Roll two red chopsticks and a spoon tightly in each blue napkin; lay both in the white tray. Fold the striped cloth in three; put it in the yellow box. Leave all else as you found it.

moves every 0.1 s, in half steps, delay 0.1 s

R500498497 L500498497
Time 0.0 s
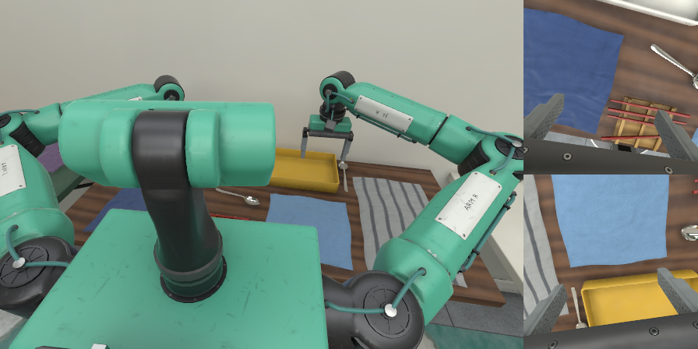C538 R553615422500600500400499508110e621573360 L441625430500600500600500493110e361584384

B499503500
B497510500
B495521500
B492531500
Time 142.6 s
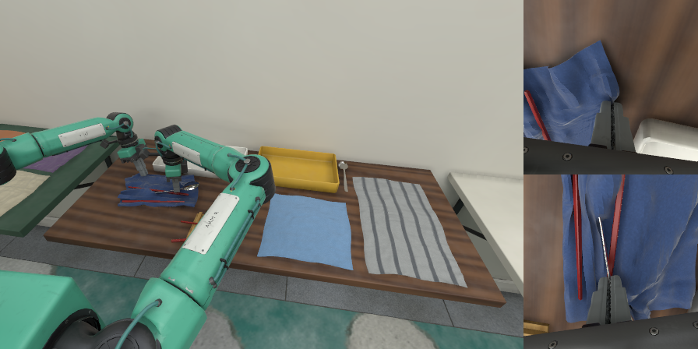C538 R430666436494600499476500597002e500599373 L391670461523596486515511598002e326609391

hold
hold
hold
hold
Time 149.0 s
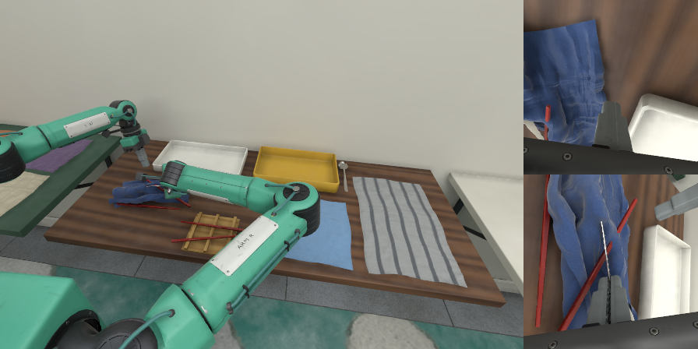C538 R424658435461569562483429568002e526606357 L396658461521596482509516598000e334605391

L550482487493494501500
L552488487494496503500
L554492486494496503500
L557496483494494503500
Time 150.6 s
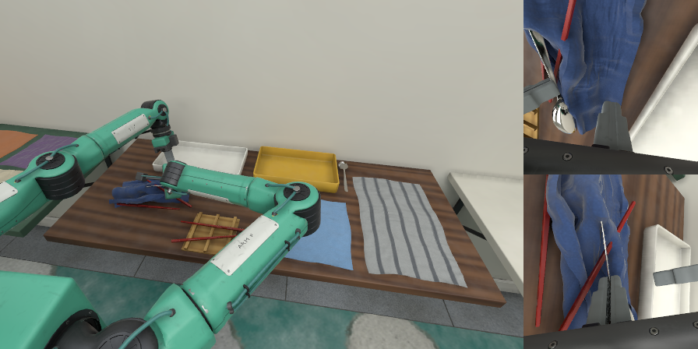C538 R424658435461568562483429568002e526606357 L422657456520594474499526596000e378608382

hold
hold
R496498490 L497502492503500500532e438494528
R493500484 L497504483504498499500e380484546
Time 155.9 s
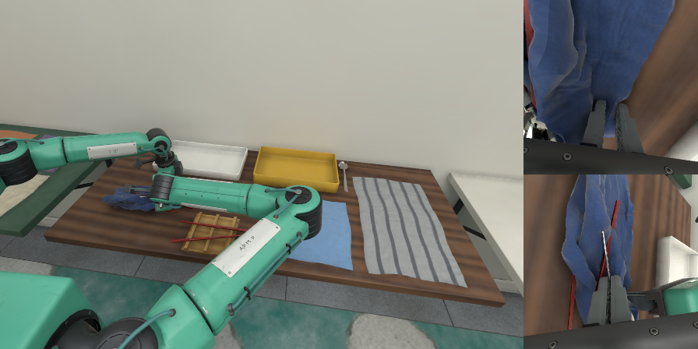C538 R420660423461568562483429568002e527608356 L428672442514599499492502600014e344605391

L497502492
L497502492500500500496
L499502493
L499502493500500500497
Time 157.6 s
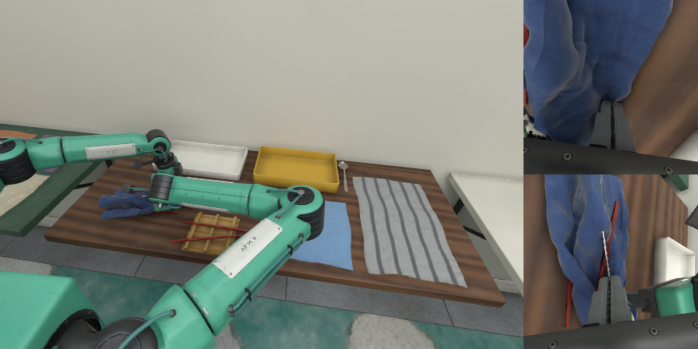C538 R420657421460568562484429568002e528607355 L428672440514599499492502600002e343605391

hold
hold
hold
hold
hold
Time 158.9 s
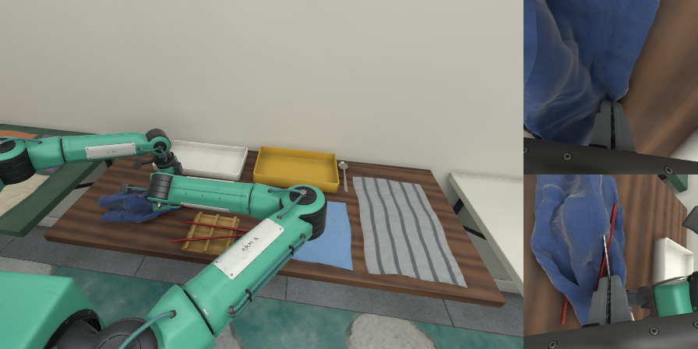C538 R420655419460568562484429569002e529606355 L428672440514599499492503600002e343605391

hold
hold
hold
R500496497
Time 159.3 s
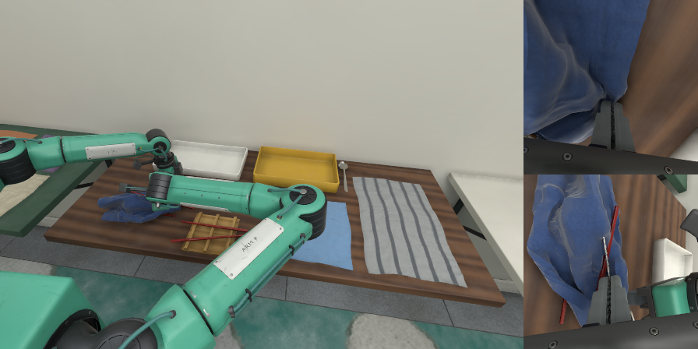C538 R420655418461568562484429568002e529606355 L428672440514599499492502600002e343605391

hold
hold
hold
hold
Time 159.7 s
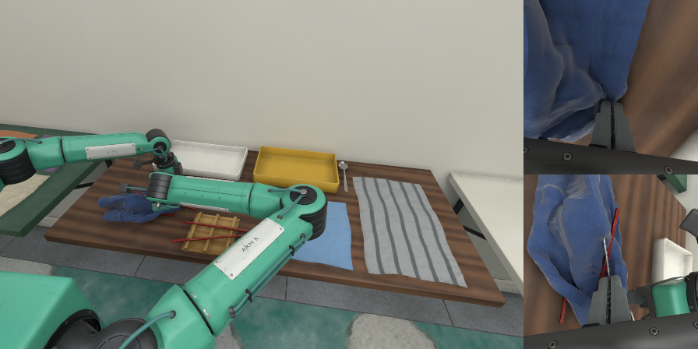C538 R420654418461568562484429568002e529606354 L428672440514599499492502600002e343605391

hold
hold
hold
hold
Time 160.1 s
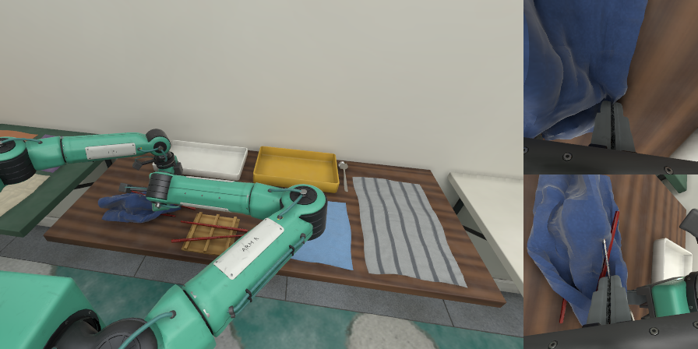C538 R420654418461568562484429568002e529606354 L428672440514599499492502600002e343605391

hold
hold
hold
hold
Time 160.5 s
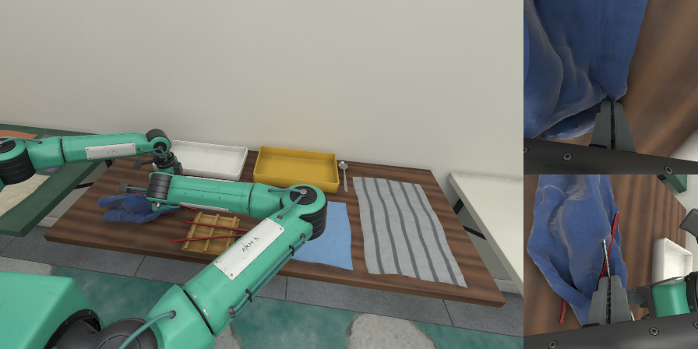C538 R420655418461568562484429568002e529606354 L428672440514599499492502600002e343605391

hold
hold
hold
hold
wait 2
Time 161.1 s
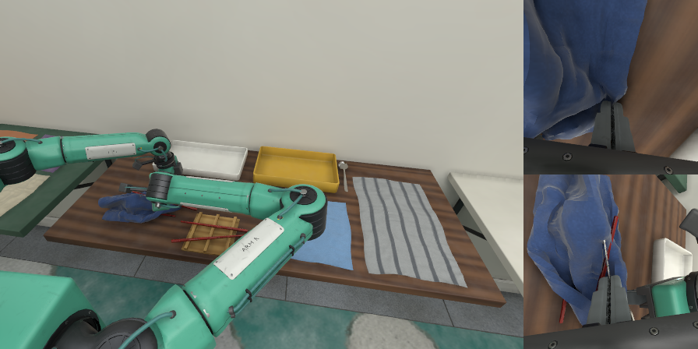C538 R420655418461568562484429568002e529606354 L428672440514599499492502600002e343605391

hold
hold
hold
hold
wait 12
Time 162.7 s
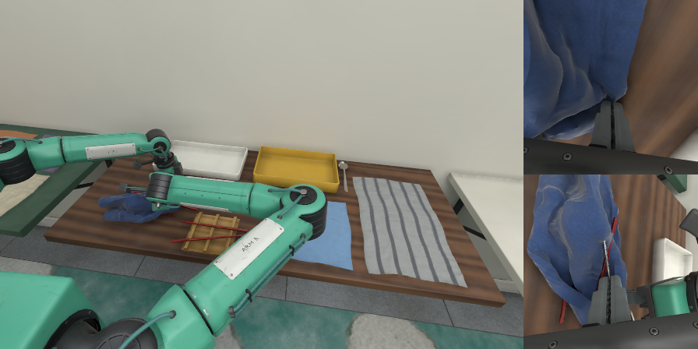C538 R420655418461568562484429568002e529606354 L428672440514599499492502600002e343605391

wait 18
R501494496
R503494494
R503492494
R503492494
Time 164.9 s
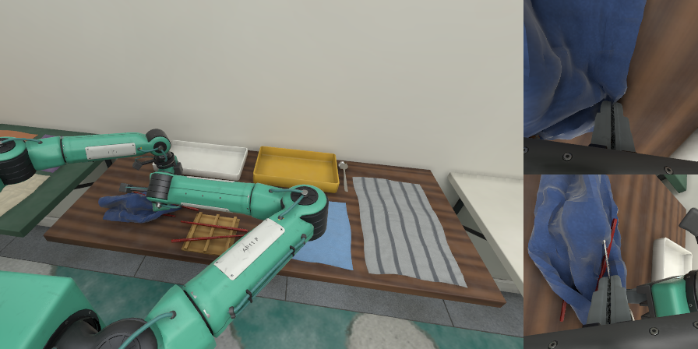C538 R421654418461568562484429568002e529605354 L428672440514599499492502600002e343605391

R504492493
R504492493 L497500500
R503492494
R503494494
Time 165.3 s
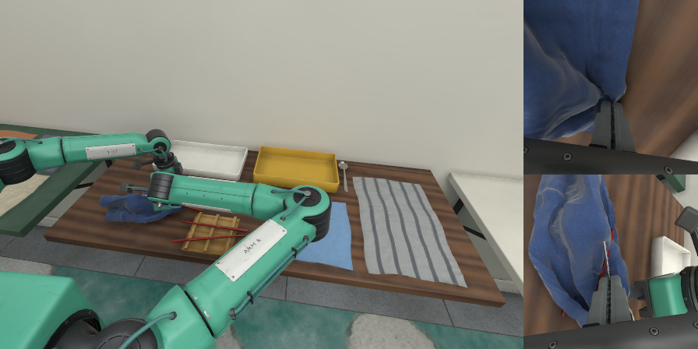C538 R422653417461568562484429568002e531605353 L428672440514599499492502600002e343605391

R503494494
R503494494
hold
hold
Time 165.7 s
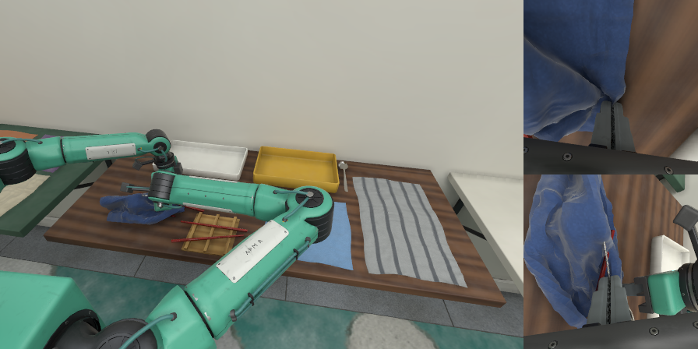C538 R423652416461568562484429568002e532604352 L428672440514599499492502600002e343605391

hold
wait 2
L499498499500500500512
L499494499500500500516
L499484501
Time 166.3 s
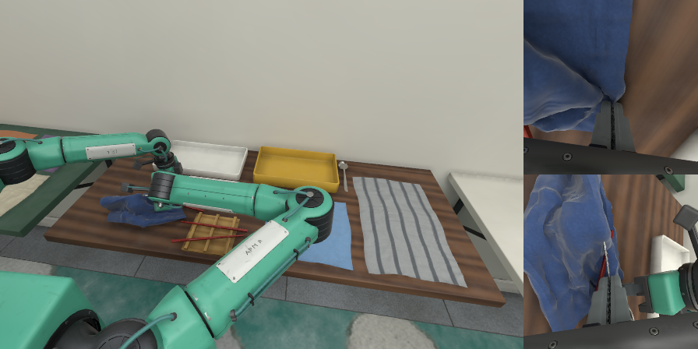C538 R423652416461568562484429568002e532604352 L428672440514599499492502600007e343605391

L499472504500500500516
L494464506
L486460506501500501500
L469458506
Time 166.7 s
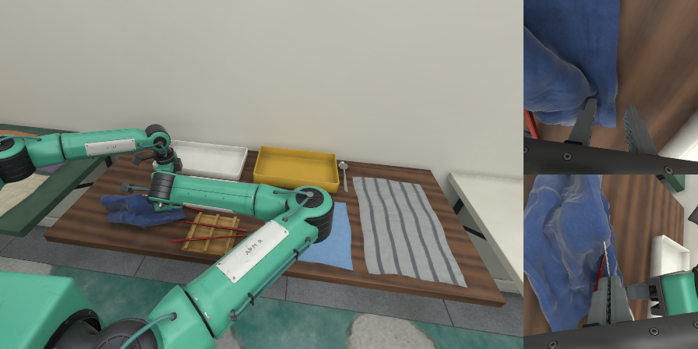C538 R423652416461568562484429568002e532604352 L428667441514599499492502600034e343603391

L455458506501498501500
L442464501
L432470500500500503500
L425480498500500503500
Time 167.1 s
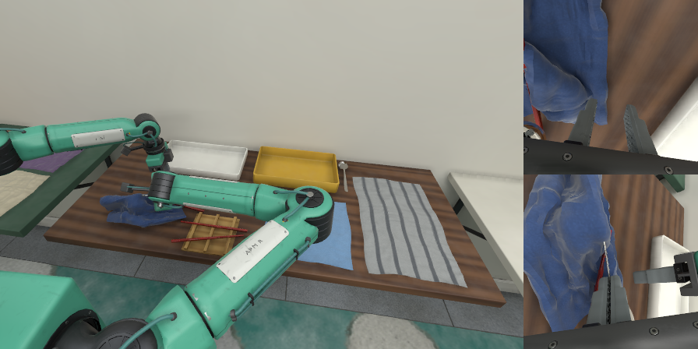C538 R423652416461568562484429568002e532604352 L419659442513599500491501600034e335597390

L422488496
L422494493500500503500
L425498493
L431506490500498503500
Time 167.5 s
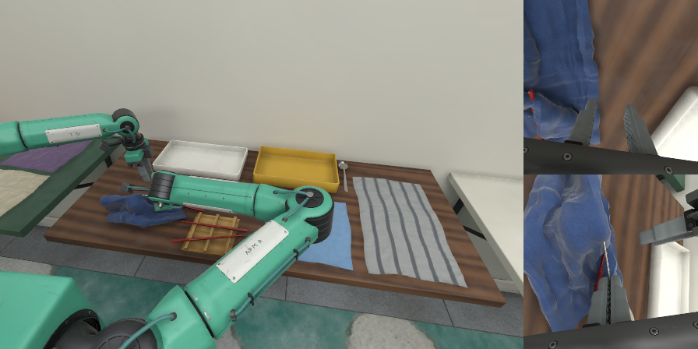C538 R423652416461568562484429568002e532604352 L403656442511599500491501600034e320595389

L436512487e448498487
L451516484
L463516486500500503500
L479510490
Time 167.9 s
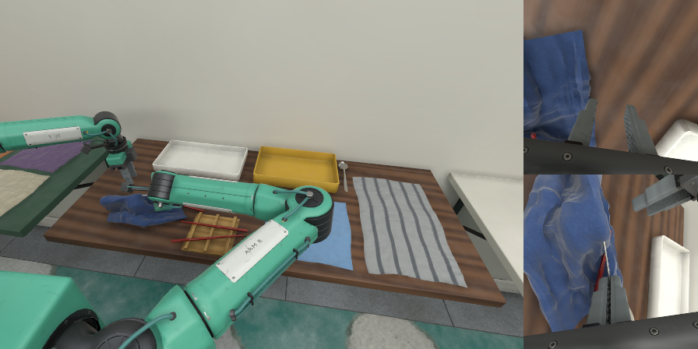C538 R423652416461568562484429568002e532604352 L389659440510600501491500600034e308595386

L493502496
L499498499
hold
hold
hold
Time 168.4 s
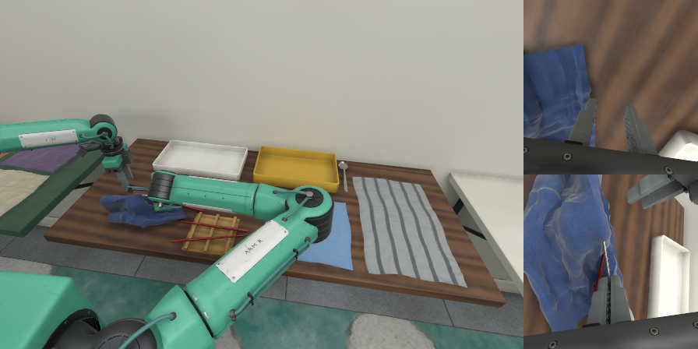C538 R423652416461568562484429568002e532604352 L386660439509600501491500600034e306595385

L494500489500498500500e494510497
L489502480500494500500
L483504475500494500500
L482504473501494499500
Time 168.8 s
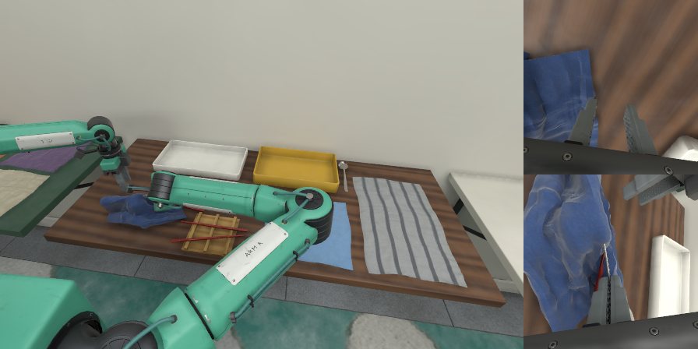C538 R423652416461568562484429568002e532605352 L385661436508600501488500599034e304596384

L480512472500494500500
L482516470500494500500
L486522475500494500500
L489524477500494500500
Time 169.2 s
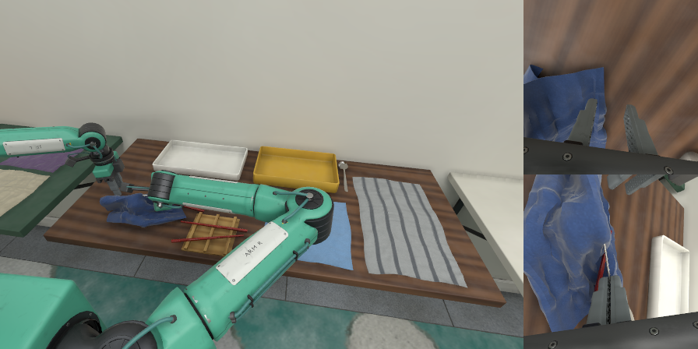C538 R423652416461568562484429568002e532605352 L381664430509600502483500599034e298596382

L493524484500492500500
L496520490500494500500
L499510496
L500502497
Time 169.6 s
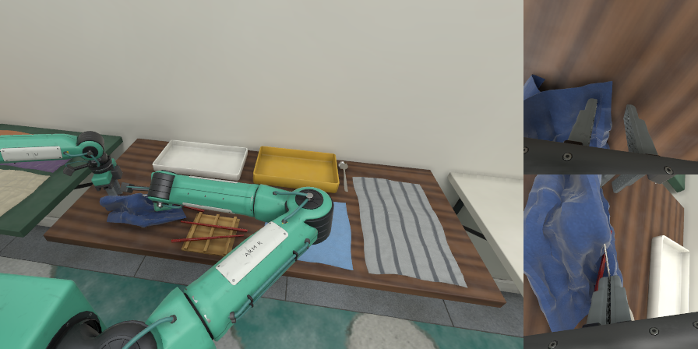C538 R423652416461568562484429568002e532605352 L380669427508600502479500598034e295598381

hold
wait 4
L501498499
hold
hold
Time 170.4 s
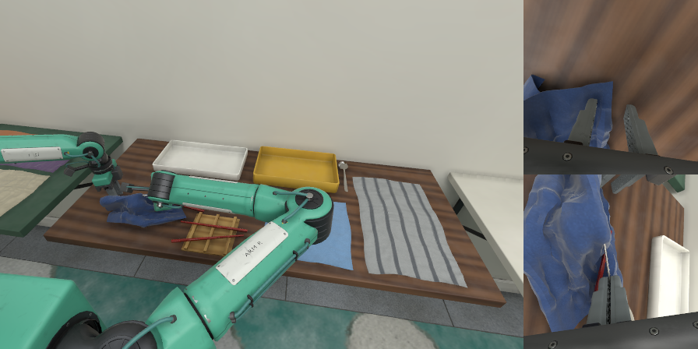C538 R423652416461568562484429568002e532605352 L380669427508600502479500598034e295599381

hold
L501506487500490500500
L504512476500482500500
L504514482500486500500
L501514493
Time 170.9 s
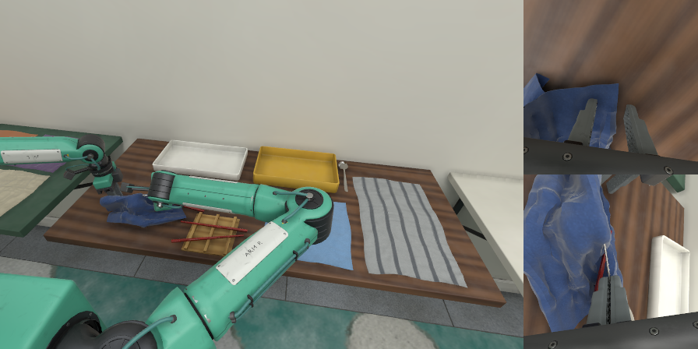C538 R423652416461568562483429568002e532605352 L381671425508600503472500596034e295599381

L500516497
L499516499
hold
hold
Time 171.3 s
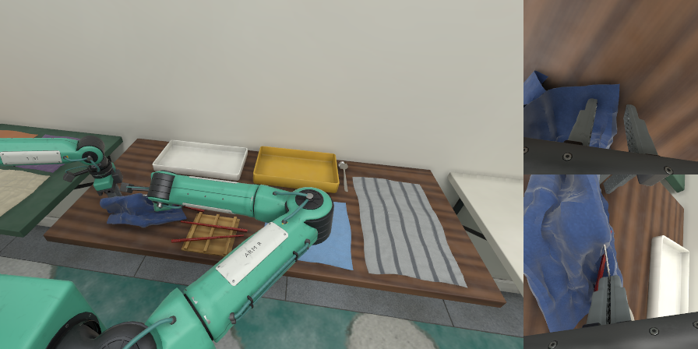C538 R423652416461568562484429568002e532605352 L381671424509600502470500595034e295599381

hold
hold
hold
L499502499
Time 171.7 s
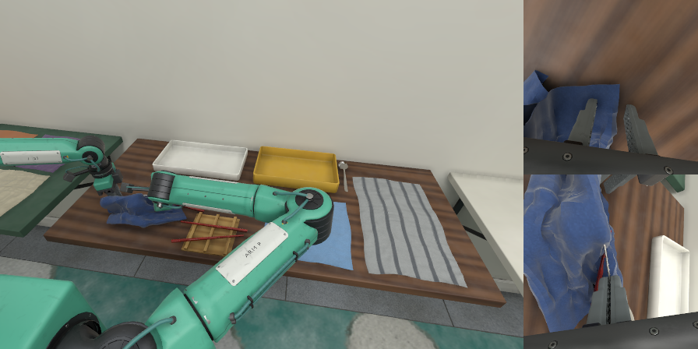C538 R423652416461568562484429568002e532605352 L381671424509600502470501595034e295599381

L499490499
L499490499
hold
hold
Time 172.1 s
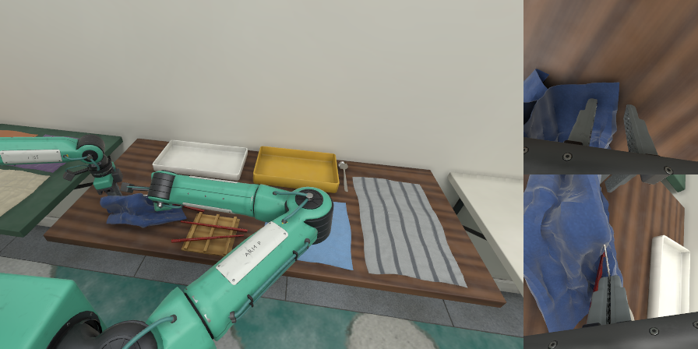C538 R423652416461568562483429568002e532605352 L381670425508600502470500595034e295598381

hold
hold
L479498490500492500496
L463500483500486500500
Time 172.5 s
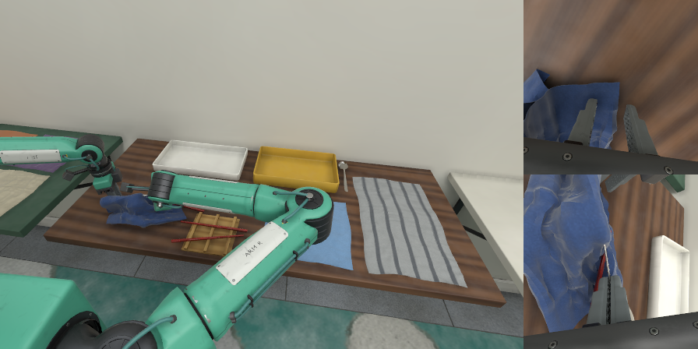C538 R423652416461568562484429568002e532605352 L380670424508600503469500595031e295598381

L472504489500490500500
L490510496
L499510499500500500500
L501506499
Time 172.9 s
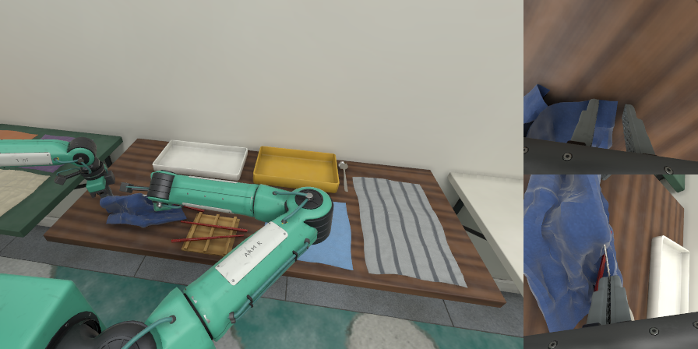C538 R423652416461568562484429568002e532605352 L375671422508600503463500593030e290599379

L500502497
hold
hold
hold
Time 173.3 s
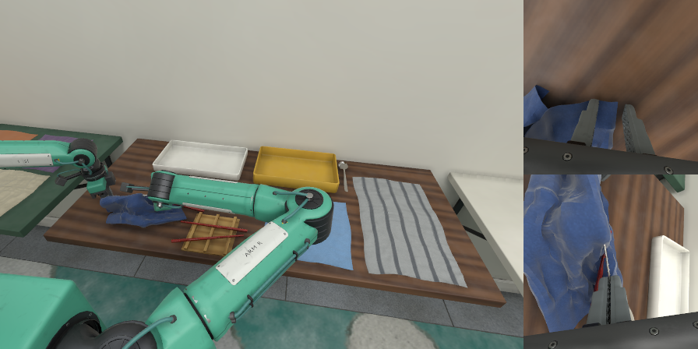C538 R423652416461568562483429568002e532605352 L375672422508600503464500593030e290599379

L499502499
L499506499
Le504498501
hold
hold
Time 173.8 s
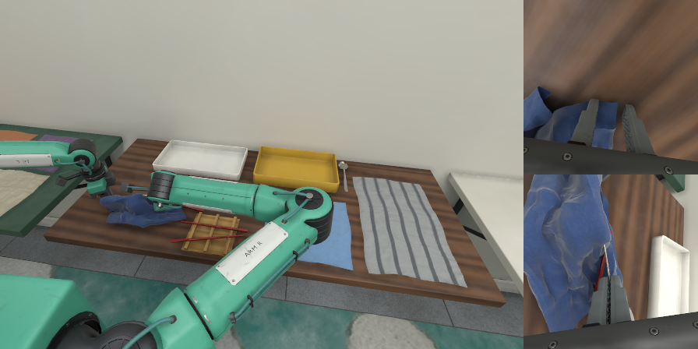C538 R423652416461568562483429568002e532605352 L375673422508600503464500593030e290599379

hold
L501502496500500500495
L503502494500500500490
L501502493
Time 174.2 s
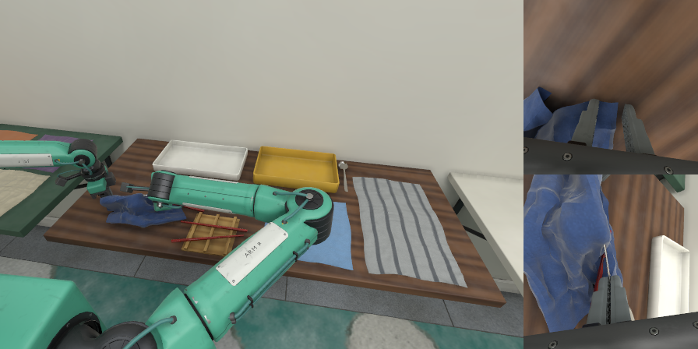C538 R423652416461568562484429568002e532605352 L376673422508600503464501593025e290599379

L501502493500500500495
L503502492
L503502492500500500496
L503502492
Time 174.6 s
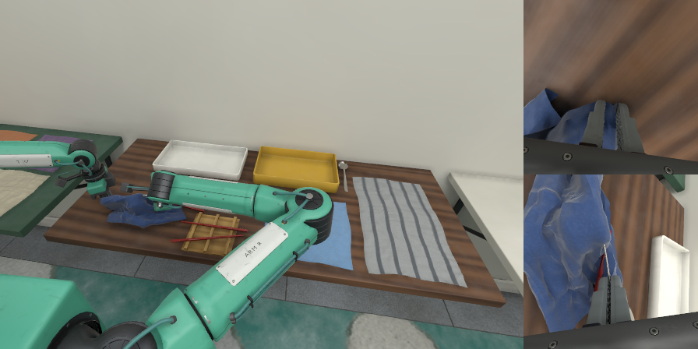C538 R423652416461568562484429568002e532605352 L376672421508600503463501593014e290599379

L501502493501500499497
L501502493
L501502493
hold
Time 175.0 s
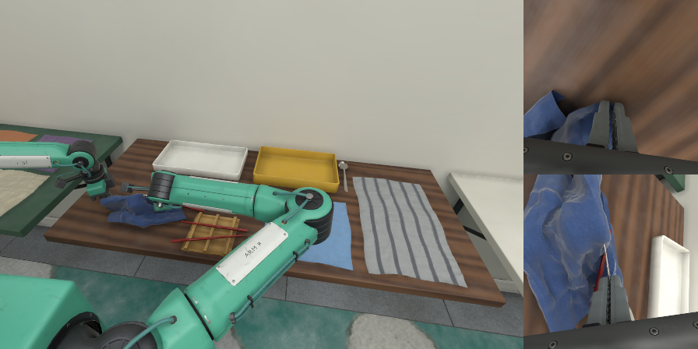C538 R423652416461568562483429568002e532605352 L376672420509600503463500593005e290599379

hold
L500502497500500500495
hold
hold
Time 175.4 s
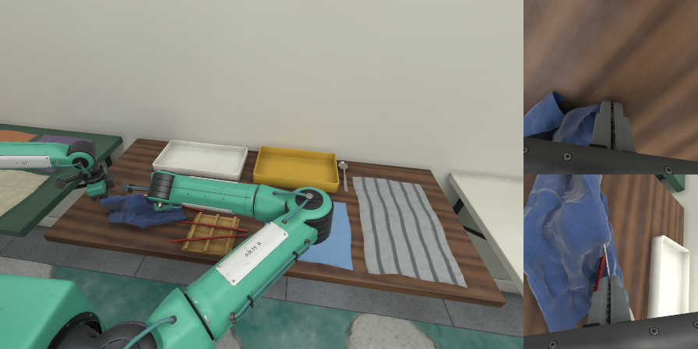C538 R423652416461568562484429568002e532605352 L377672420509600503463500593002e290599379

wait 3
R506498500 L501494496
R513498501 L501486496501502499500
R517498503 L499478496503502497500
R517498503 L494474494501502496500
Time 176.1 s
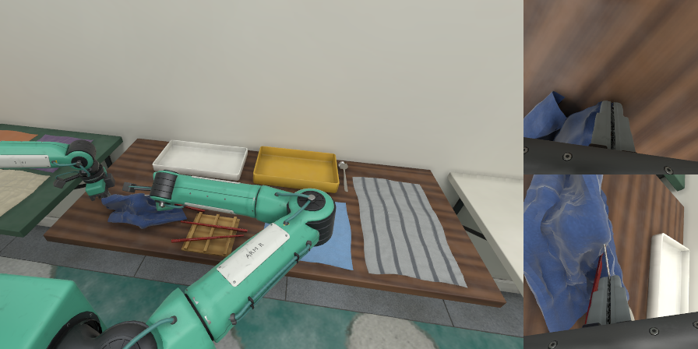C538 R425652417461568562484429568002e533605351 L377671419509599504464500593002e289598378

R516498501 L492472492501502496500
R516498501 L489474489501502496500
R517498503 L486474486
R516498504 L483476486500502497500
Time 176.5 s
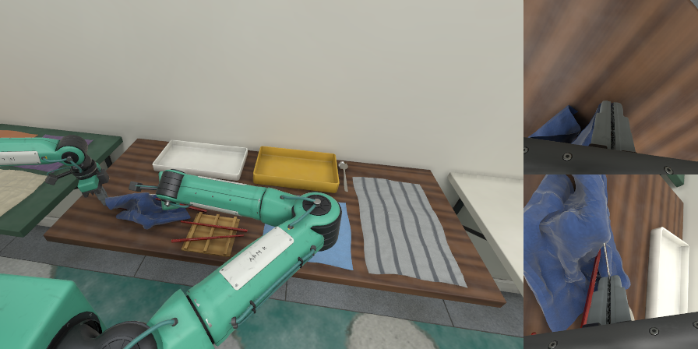C538 R428652418461568562484429568002e535606348 L375665417512599505465500594002e285596376

R514498503 L484480484501502496500
R516498501 L484484484
R517498503 L484486487501502496500
R516498501 L489488489
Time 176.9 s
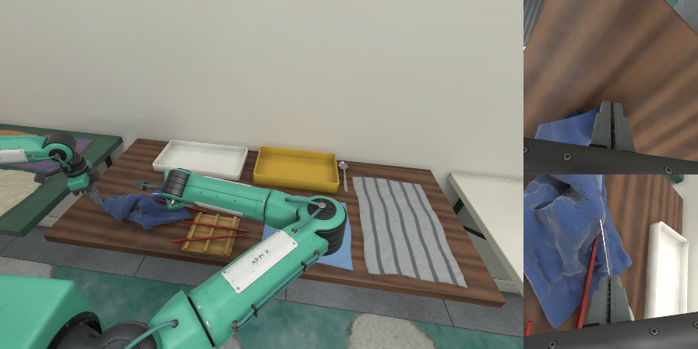C538 R432652419461568562483429568002e537606346 L371661415515599505466500594002e280595372

R508498500
hold
L499498499
hold
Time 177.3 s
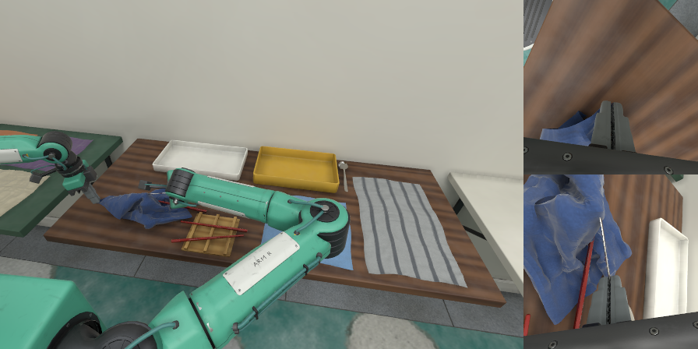C538 R434652419461568562483429568002e538606344 L370660414516599505467500594002e278595371

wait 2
R507498501 L497498497
R516498504 L493496496
R521498504 L492494494
R521498504e509496489 L493492493
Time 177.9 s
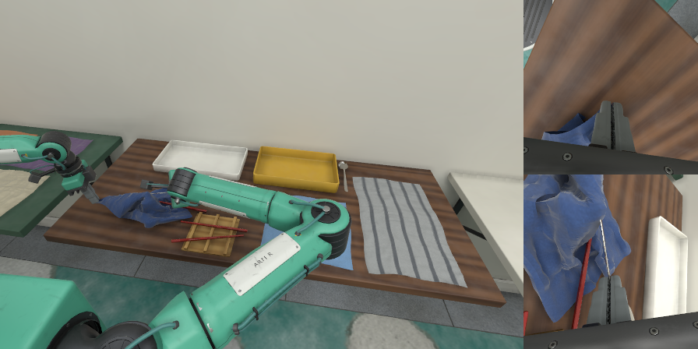C538 R435652420461568562484429568002e539606343 L369660413516599505467500594002e277595370

R520498506e507494490 L493494493
R520498506 L492494494
R518498504 L492494494
R517496503 L492492494
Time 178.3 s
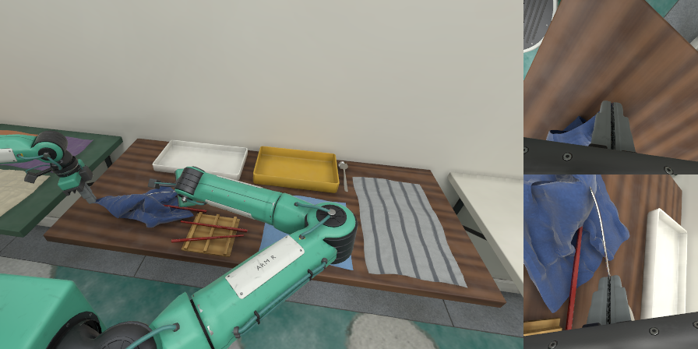C538 R440652421461568562484429568002e541606340 L368659412516599505467500594002e276595369

R517498506 L492494494
R517498506 L493494496
R510498501
L500498497
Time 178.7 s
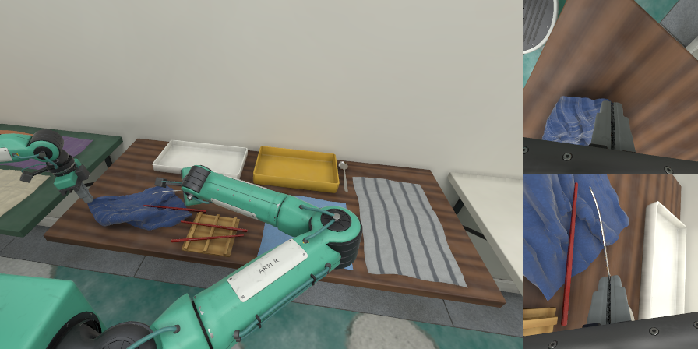C538 R444652423461568562484429568002e543606338 L366658412516599505467500594002e274595368

hold
R499498499
R501498499499500499500
R508500503489504497500
R517500506477506494500
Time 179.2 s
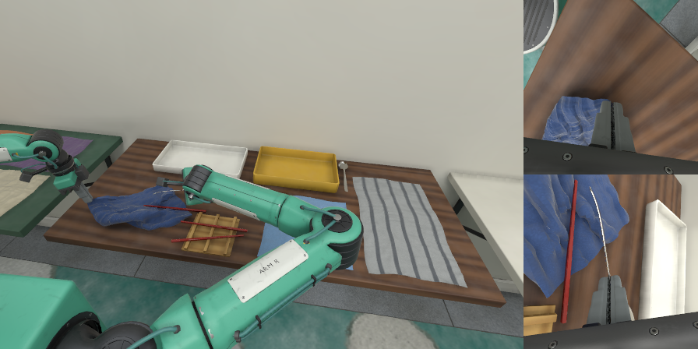C538 R444652423461569562483429568002e543606338 L366658412516599505467500594002e274595368

R523500509473506493500
R527500513475506491500
R530500513475506491500
R531500514475508491500
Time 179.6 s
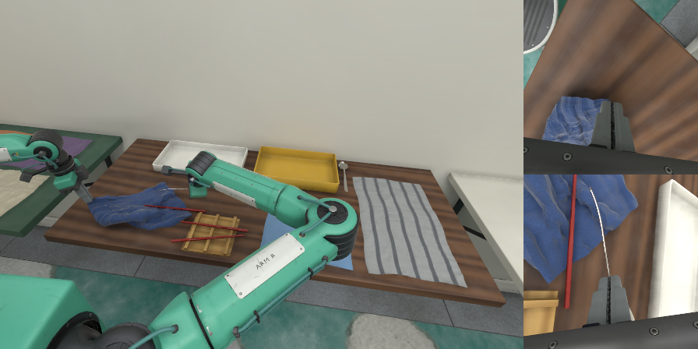C538 R449653425467581549484444581002e540602341 L366658412516599505467500594002e274595368

R534500517473508493500e477480523
R534500517473506493500e476484524 Le500494500
R537500520475506491500
R537502520475508491500
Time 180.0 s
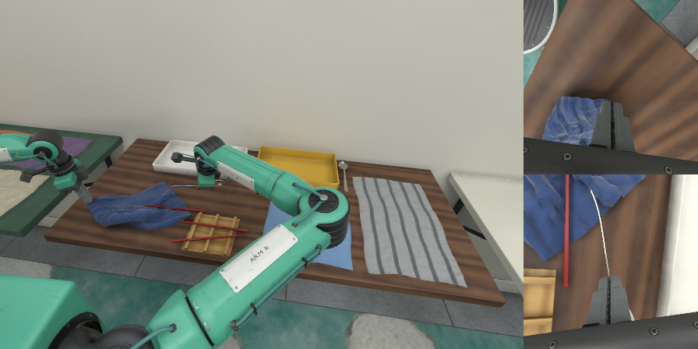C538 R457653429474591533486463592002e536598345 L366658412516599505467500594002e274594368

R538504521475508491500
R538504521475506491500
R537506520475506491500
R537506520475508491500
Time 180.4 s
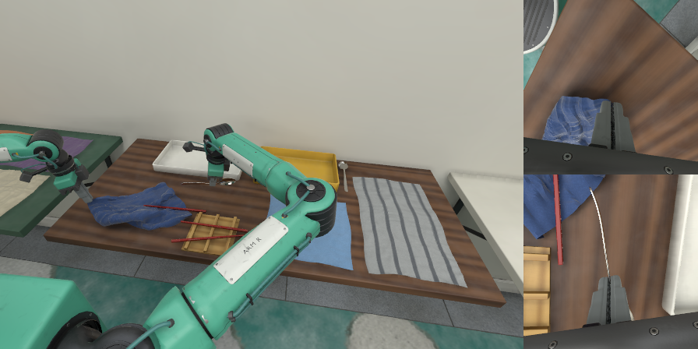C538 R465654434481597515489483598002e531597351 L366658412516599505467500594002e274594368

R537510520473508493500
R534512520473506493500
R531516517475506491500
R530516516475506491500
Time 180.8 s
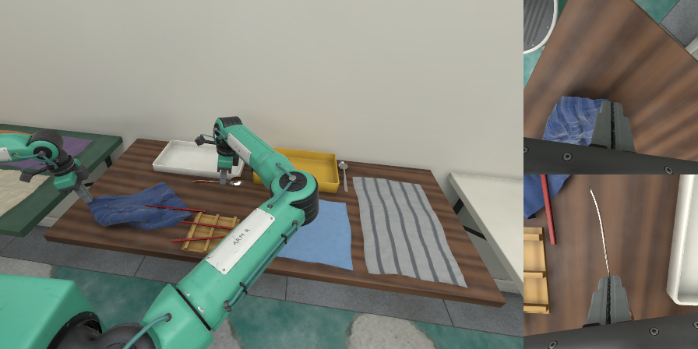C538 R473657439487599495494504600002e523598359 L366658412516599505467500594002e274594368

R527518513475506491500
R521522510475506491500
R516524504475506491500
R511524500475506491500
